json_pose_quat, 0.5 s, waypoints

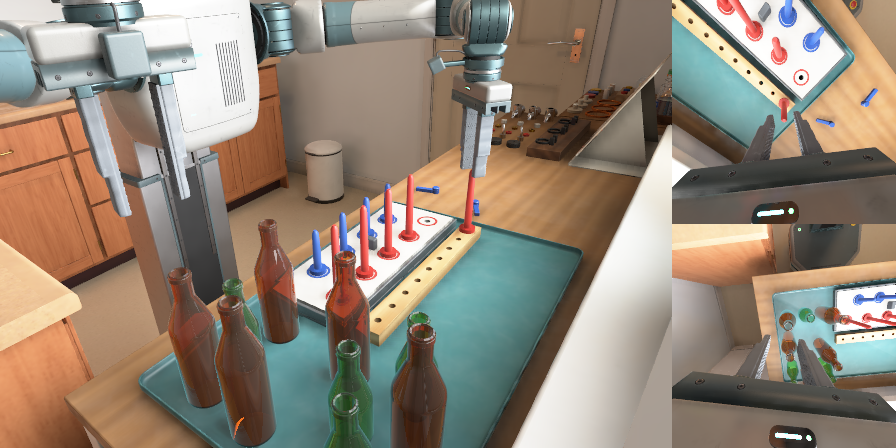R 484 -382 313, 0 0 -100, 26 97 0, 50. L 602 210 169, 0 0 -100, -77 64 0, 36. Base. Camera 909 -606 498, -55 69 -47, 80 60 -5
{"right": {"position": [0.484, -0.382, 0.313], "rotation": [0.002, -0.130, -0.992, 0.001], "gripper": 0.050}, "left": {"position": [0.602, 0.210, 0.169], "rotation": [0.000, 0.427, -0.904, -0.001], "gripper": 0.036}, "base": [0.000, 0.000, 0.000]}

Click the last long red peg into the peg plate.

{"right": {"position": [0.485, -0.382, 0.313]}, "left": {"position": [0.602, 0.210, 0.116]}}
